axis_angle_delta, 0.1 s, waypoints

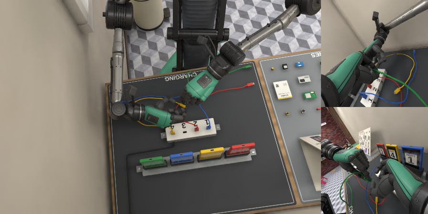R 437 -47 145, -65 59 -48, 66 75 4, 16, tips 17 25 106, 17 69 108, 6 43 74, -10 41 65, -21 39 59. L 417 -30 154, 17 -36 -92, -74 57 -36, 0, tips 15 -36 124, 17 -55 125, 7 -45 63, -10 -43 56, -22 -42 51. Base. Camera 771 2 1021, -34 -13 -93, -10 99 -10

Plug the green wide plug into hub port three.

right position: 2.5 -2.2 -0.3; rotation: 0.28 -0.37 -0.89 10.7; gripper: 1.5; thumb: 0.0 0.0 0.0; index: 0.0 0.0 0.0; middle: 0.0 0.0 0.0; ring: 0.0 -0.1 0.1; little: 0.0 0.1 -0.1
left position: 0.9 0.1 -0.5; rotation: 0.03 0.37 0.93 7.4; gripper: 0.1; thumb: 0.1 -1.1 -0.4; index: 0.1 1.0 -0.4; middle: 0.0 0.0 0.0; ring: 0.0 0.1 0.0; little: 0.1 0.1 0.1
base: 0.0 0.0 0.0
